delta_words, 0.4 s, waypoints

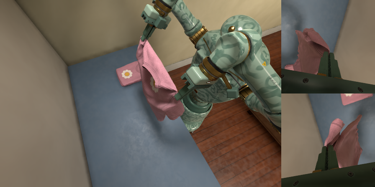R 9 410 489, -49 84 -21, 78 54 32, 3. L 126 415 202, -48 85 -21, -78 -53 -34, 2. Base. Camera 971, -2 89 46, 100 2 0

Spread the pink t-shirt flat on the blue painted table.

R right 51 down 9 away 18 tipaway 0 open 2 L right 52 down 8 away 19 tipaway 0 open 2 B500500500
